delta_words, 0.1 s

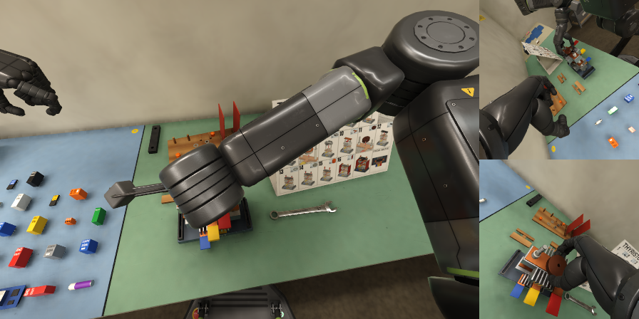R -73 374 204, -1 100 -1, -17 1 99, 43, tips 15 17 124, 24 74 125, 7 76 126, -10 43 56, -22 41 51. L -400 245 302, 0 100 0, -100 0 0, 30, tips 16 -16 107, 16 -78 108, 7 -43 74, -10 -41 66, -21 -39 60. Base. Head 0 48. Camera 562, 0 79 62, 100 0 0

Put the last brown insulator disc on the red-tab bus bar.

R down 2 close 15t501514498i498494499m500492498r500500500l501499500 L right 0 tipaway 0 open 1t500501500i500500499m500500500l501500500 B500500500 E501500
